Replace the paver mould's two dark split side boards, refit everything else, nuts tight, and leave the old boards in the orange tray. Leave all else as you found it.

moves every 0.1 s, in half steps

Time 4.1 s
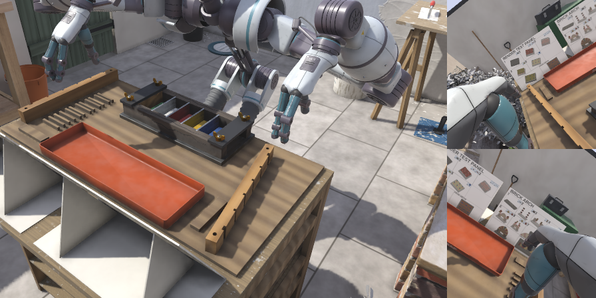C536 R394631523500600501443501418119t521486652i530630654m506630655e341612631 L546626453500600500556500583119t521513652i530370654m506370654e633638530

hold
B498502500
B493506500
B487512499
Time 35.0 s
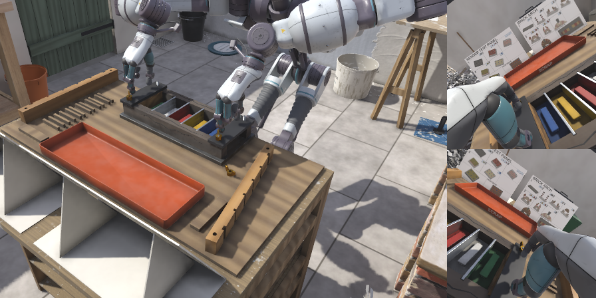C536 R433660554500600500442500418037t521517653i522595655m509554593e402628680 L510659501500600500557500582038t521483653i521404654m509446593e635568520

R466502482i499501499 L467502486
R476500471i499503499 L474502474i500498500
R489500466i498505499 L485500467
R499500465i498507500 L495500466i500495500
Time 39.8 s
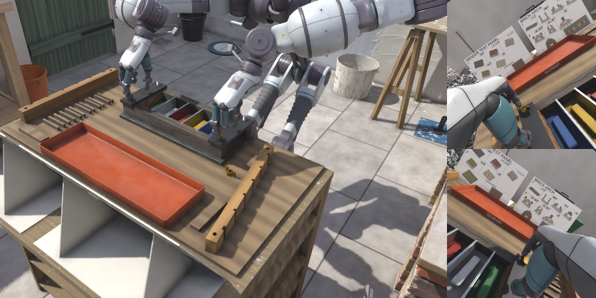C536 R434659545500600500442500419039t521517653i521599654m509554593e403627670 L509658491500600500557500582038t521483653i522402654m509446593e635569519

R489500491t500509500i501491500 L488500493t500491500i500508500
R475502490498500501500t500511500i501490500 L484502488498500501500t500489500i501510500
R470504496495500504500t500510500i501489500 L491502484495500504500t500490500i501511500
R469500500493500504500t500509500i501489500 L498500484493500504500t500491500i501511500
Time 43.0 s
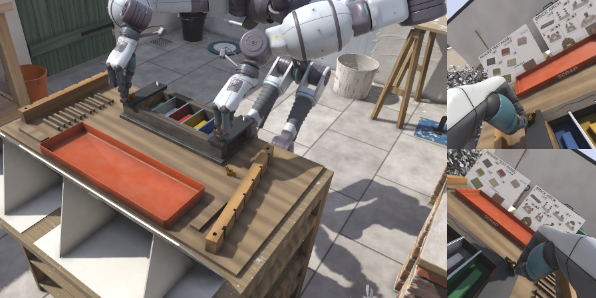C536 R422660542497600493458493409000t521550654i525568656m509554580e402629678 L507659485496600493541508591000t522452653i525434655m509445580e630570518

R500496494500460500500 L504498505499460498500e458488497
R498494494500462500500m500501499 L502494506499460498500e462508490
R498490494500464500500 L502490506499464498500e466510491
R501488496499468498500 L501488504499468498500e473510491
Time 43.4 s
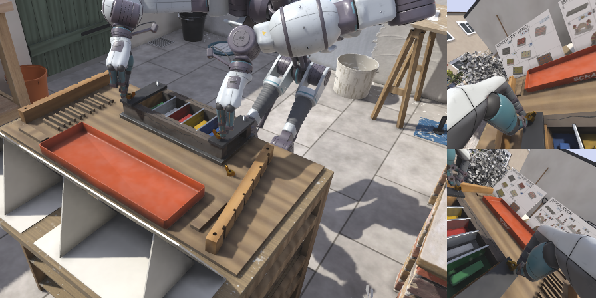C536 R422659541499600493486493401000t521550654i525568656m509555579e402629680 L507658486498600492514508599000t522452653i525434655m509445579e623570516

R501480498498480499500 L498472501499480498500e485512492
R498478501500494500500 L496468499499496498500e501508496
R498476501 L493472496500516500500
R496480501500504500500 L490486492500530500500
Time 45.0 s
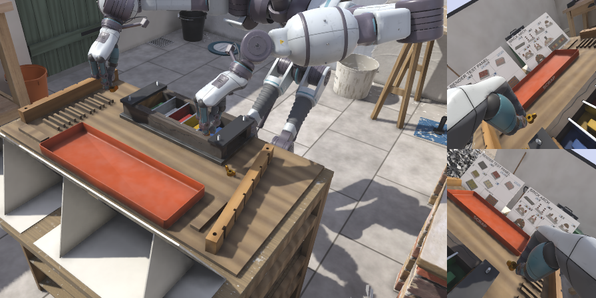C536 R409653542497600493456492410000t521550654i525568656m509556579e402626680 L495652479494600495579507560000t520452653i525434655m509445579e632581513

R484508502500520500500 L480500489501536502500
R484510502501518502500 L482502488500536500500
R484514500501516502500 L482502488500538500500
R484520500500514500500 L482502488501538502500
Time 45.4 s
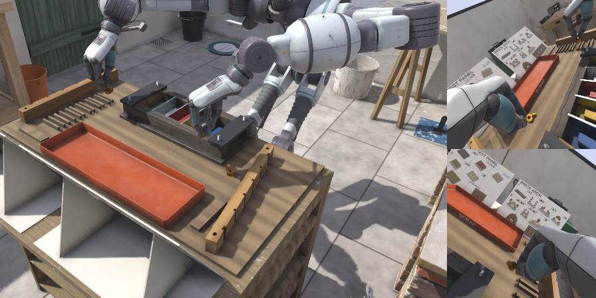C536 R405655542495600493445492417000t521550654i525568656m509556579e402627679 L491652477493600497593507536000t520452653i525434655m509444578e630586511

R485532500 L484504488501536502500
R488542501e500510508 L485506490500536500500
R492546502t504515495e501510510 L487506491500538500500
R498546501e501516510 L487508491500536500500
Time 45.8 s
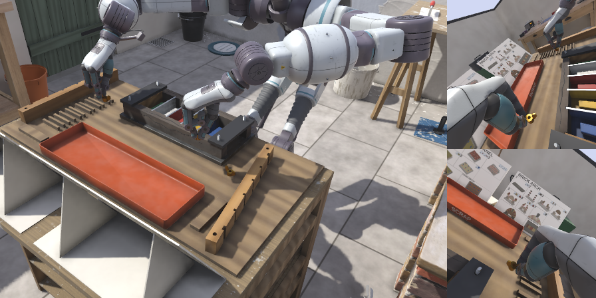C536 R402663542495600494442492419000t521550654i525568656m509556579e402629680 L488653475493600499599508510000t520452653i525434655m509444578e626594508

R500548500e501516504 L485520490500532500500t505486495
R500546500 L483536490500526500500
R500542500 L487560491500514500500
R500534500 L493576496
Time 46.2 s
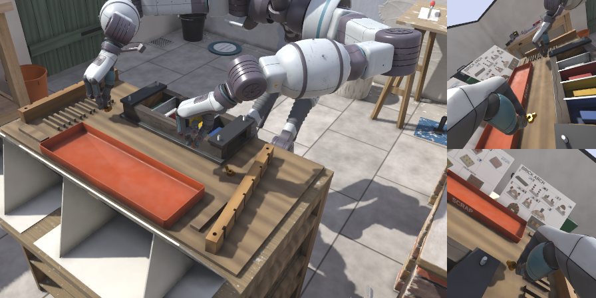C536 R402673542495600494442492419000t522550654i525568656m509556579e403633681 L485660473492600500599508491000t521452653i525434655m509444578e620602506

R500524500 L498582501
R500516500 L500572500
R500512500 L500552500
R500512500t503512496i502487495 L500532500t504490497i502511496
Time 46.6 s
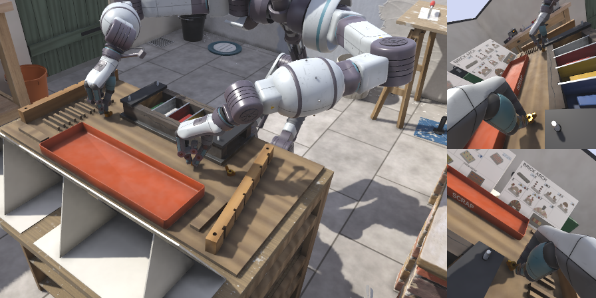C536 R402677542495600494442492419000t522550654i525568656m509556579e403635682 L484676473492600501599508492000t521452653i525434655m509444578e619608505

Rt501504499i500496499 L501514502t501497499i500504499
Rt500499500i500501500 Lt500501500i500499500
hold
Rt500499500i500500499 Li500499500
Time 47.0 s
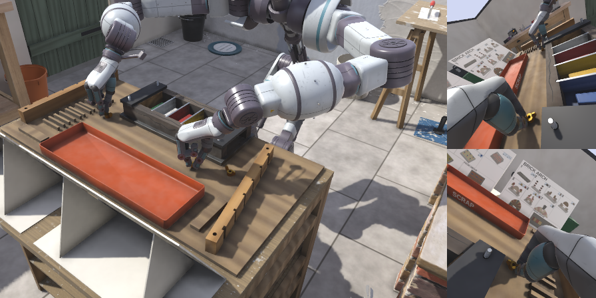C536 R402678542495600493442492419000t521547654i525568656m509556579e403635682 L484677473492600500599508491000t520454653i525432656m509444578e619609505

Rt500500499i499503500 Lt501501500i500499500
Rt500499499i499507500 Lt501503500i500497500
Rt501496499i499511499m500499504 Lt501507500i499491499m500501504
Rt501492499i499513497m500500507 Lt501510500i499489499m500502508
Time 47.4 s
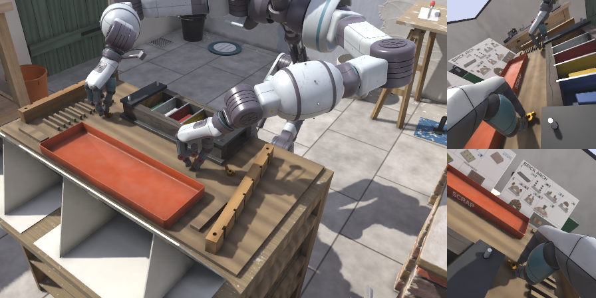C536 R402678542495600493442492419000t522545653i525571656m509555580e403635682 L484677473492600500599508492000t521457653i525429655m509444579e619609505

Rt500490500i499510499m500499505 Lt500509500i498490499m500500507
Ri499506500m500499508 Lt500505500i499494500m500500503
Ri499501501m500499506 Lm500502505
Rm500500507 Lm500502505
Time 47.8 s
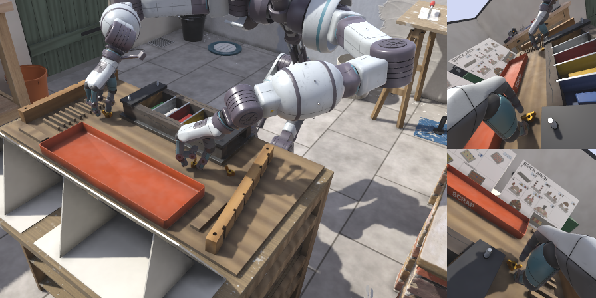C536 R402678542495600493442492419012t522536653i523582655m509554589e403635682 L484677473492600500599508492012t521465653i523420655m509446586e619609505

Rm500500503
Rm500501502 Lm500499503
hold
Lm500499502
R500496500 L500498500
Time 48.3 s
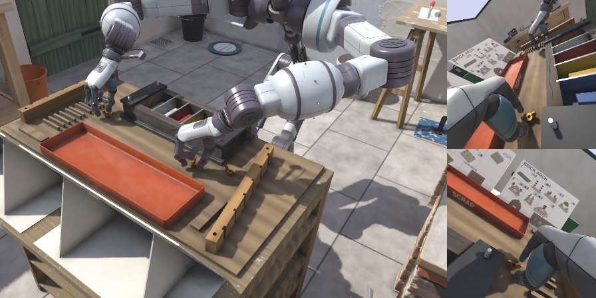C536 R402678542495600493442492419012t522535653i523581655m509555593e403635682 L484677473492600500599508492012t521465653i523419655m509446592e619609505

R500474500 L500488500
R502448499 L500476500
R507432502500494500500e498470499 L500462500
R514436506502486499500e497468505 L502454501
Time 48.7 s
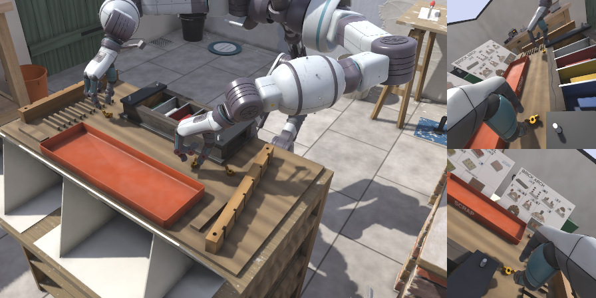C536 R403668543495600493445492417012t522535653i523581655m509555593e402632681 L484671473492600500599508491012t521465653i523419655m509446593e619607505

R519452509502476499500 L506448507500502500500
R521470509504468499500 L511448511499506498500
R523480508504466499500 L520456521501512496500
R525482508504466499500 L527466530500516494500
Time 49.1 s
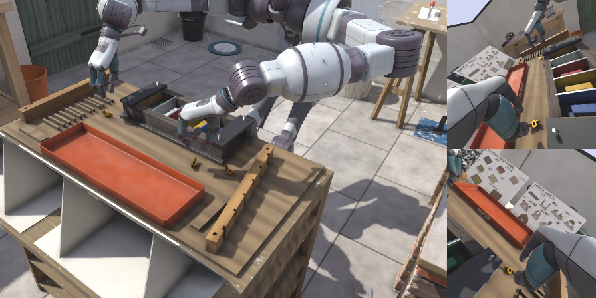C536 R408661545497600495465494407012t522535653i523581655m509555593e402628684 L488661476494600500599506485012t521465653i523419655m509446593e622602506

R525482510504466499500 L532470533498518494500
R525482510504464499500 L532470535498518494500
R526482512504464499500 L532474533500516494500
R525482510506466498500e499490498 L526478528500514494500
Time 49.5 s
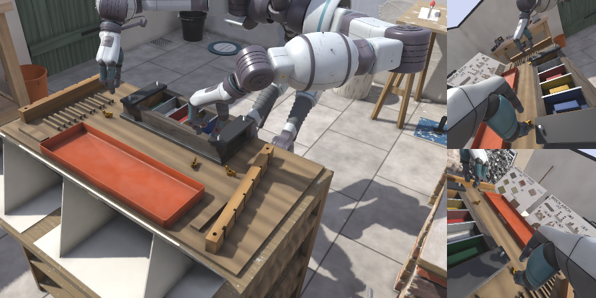C536 R414657547498600497490497401012t522535653i523581655m509555593e402628685 L495655483498600500596502474012t521465653i523419655m509446593e626599507

R525482510505466496500e499488498 L520484521501512496500
R523484508503468497500 L514488515501508498500
R514490505502480499500 L508494508501504498500
hold
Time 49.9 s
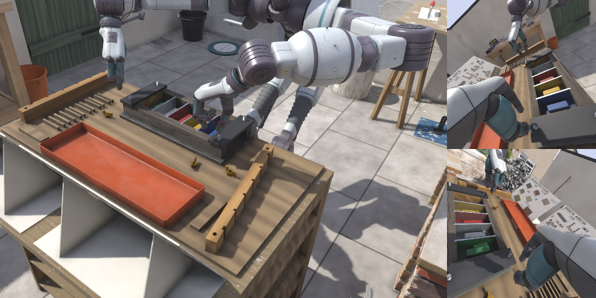C536 R418654548499600499509499400012t522535653i523581655m509555593e402626684 L498653486500600500595500469012t521465653i523419655m509446593e628598508

R500500500
hold
hold
Lt500505501i500493501m499500505
Lt500519503i501477503m498495525
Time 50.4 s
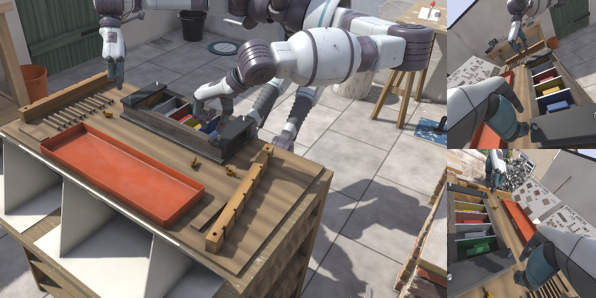C536 R418654548499600499509499400012t522535653i523581655m509555593e402626684 L497653486500600500595500469013t521466653i523418655m509446594e628598508

Lt500535501i503464501m497469551
Lt501538499i503462498m498442553
Lt500530496i505474496m499431534
Lt500518497i504486497
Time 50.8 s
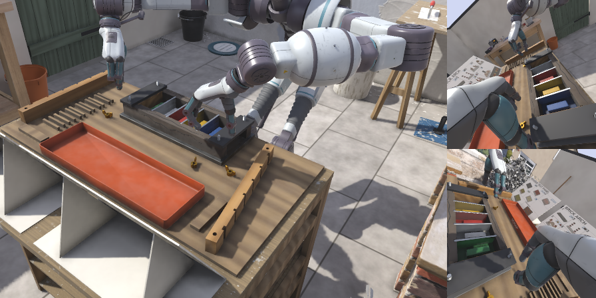C536 R418654548499600499508499400012t522535653i523581655m509555593e402626684 L497653486500600500595500469101t522506654i527375655m506394653e628598508

Lm500476501
hold
hold
Rt500495501i500507502m500500505
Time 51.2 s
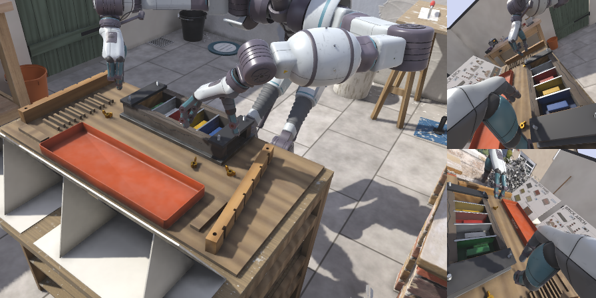C536 R418654548499600499508499400012t522535653i523581655m509555593e402626684 L497653486500600500595500469119t521513652i529371654m506370654e628598508

Rt499480503i501520503m499502524
Rt500467502i500537501m497527551
Rt500459498i505537498m497566554
Rt501469496i507529496m498564536
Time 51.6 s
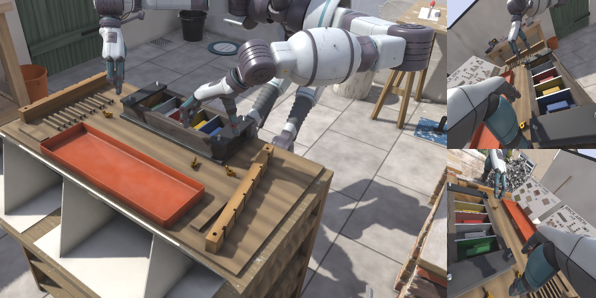C536 R418654548499600499508499400073t521504656i524616657m506579644e402626684 L497653486500600500595500469119t521514652i529371654m506370654e628598508

Ri506514497m500544511
Rt500493498m500522500
hold
hold
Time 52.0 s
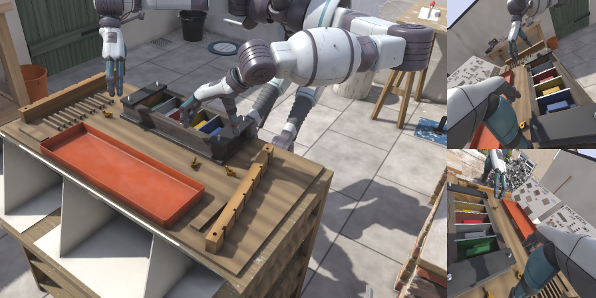C536 R418654548499600499508499400119t522487652i530629654m505628655e402626684 L497653486500600500595500469119t521514652i529371654m506370654e628598508

hold
R512500505499486498500t500503501i500494501m500496500 L506500507501504502500t500491502i501504501m500504500
R521500509499470498500t500507501i500490501m500492500 L514500513501508502500t500487502i501507501m500508500
R526500512498464499500t500510501i500489500m500489500 L522500519501510502500t500485501i500510500m500510500
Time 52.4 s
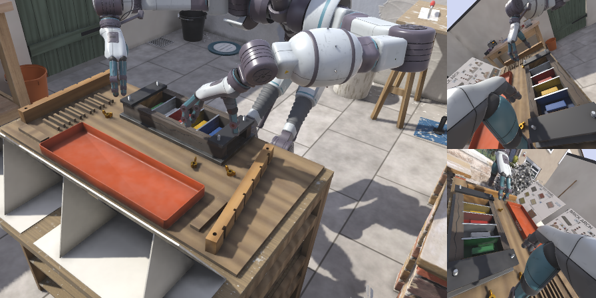C536 R420654549500600499519499402115t522489653i530623655m505626654e402627684 L499653487499600500594501466110t521507653i530378656m506374654e629599508

R528500511497464497500t500511500i500490500m500489500 L525500524503512503500t500488500i500506499m500511500
R528502511497464497500t499510500i500490500m500489500 L528502527503514503500t500490500m500511500
R525502510497464497500t499510500i500489500m500489500 L529502529503516503500t500494500i500504499m500511500
R525500510498464499500t500511500i500495500m500489500e501506487 L529502529503516503500t500494500i500507500m500511500
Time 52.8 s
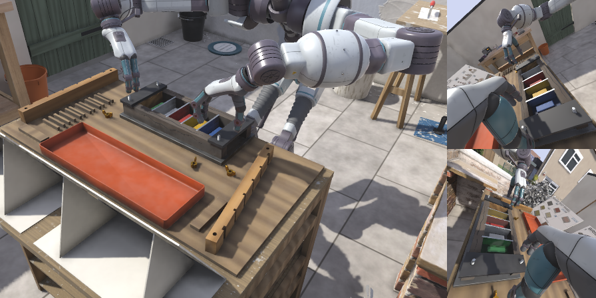C536 R426654551502600496544496410088t521502653i530610655m505612654e402630683 L504653493497600502590504457086t521493653i530385655m506388654e635601509

R528502511499464498500t500506500i500495500m500495500e501504487 L531502531503516503500t500495500i500510500m500505500
R528500511499464498500t500505500i500497500m500495500e501508481 L531502529503514503500i500504500m500505500
R526502512499464496500t500501500i500498500m500499500e501510481 L528502527503514503500i500504500
R525502510499464496500t500506500i500496500m500497500e501508481 L525506522502512501500t500501500i500499500m500501500
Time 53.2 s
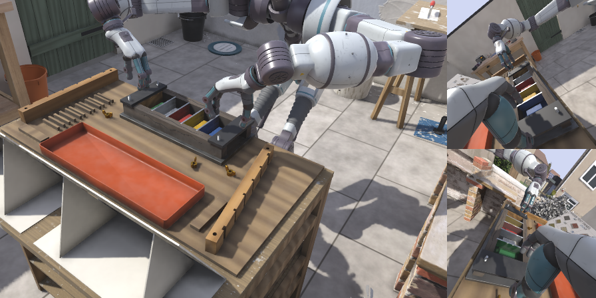C536 R432655554505600496567494426075t521510653i530605654m505605654e402631680 L511654499494600503585507447074t521489653i530393655m506395654e642604510

R523504508499466498500t500502500i500499500m500499500 L518508520502510501500t500495500i500504500m500501500
R521512507499474498500t500504500i500497500m500498500 L511512511501506502500t500499500i500502500
R516520506499482498500t500499500i500501500m501500500 L505516505t500498500i500501500m500501500
R507516504500490500500 L501512502t500502500i500501500
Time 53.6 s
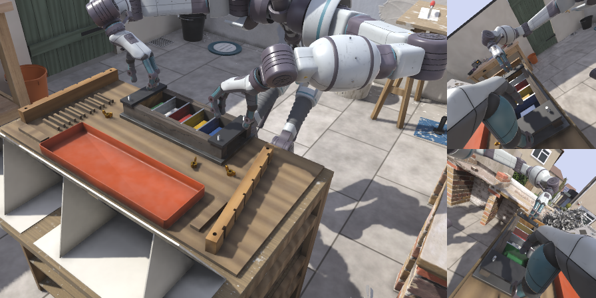C536 R437657555507600496580492441070t521513653i530603655m506604654e403634677 L514656502493600504582508443070t521486653i530395655m506396654e644605510

Rt500499500m500501500
R500500500
hold
hold
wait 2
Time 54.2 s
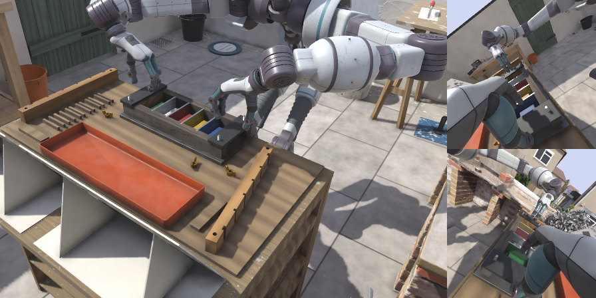C536 R437658556507600496581492442072t521512653i530604655m506605654e403634677 L513657502493600504582508443071t521488653i530396655m506396654e644605510

R500516500t500502500i500499500m500499500 L501516498t500499500
R499530498t500506500i500496500m500498500 L501530496t500495500i500502500m500501500
R499534498t500501500i500499500 L501534496t500499500i500501500
R499528498m500499500 L501528498t500497500i500502500m500501500
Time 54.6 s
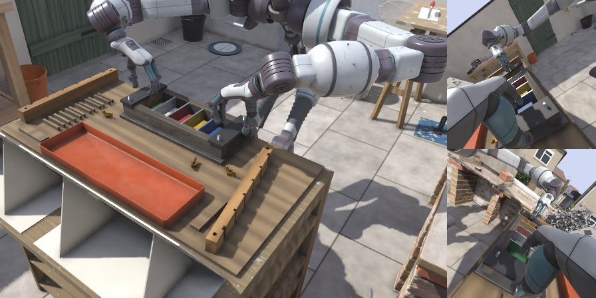C536 R437662555507600496581492442067t521515653i530602655m506603654e403636677 L514662502493600504582508443068t521485653i530397655m506397654e644607510

R500524500 L502524499t500502500i500500499
R500520500 L501520502
R498512501 L500514500i500499500
L500506500
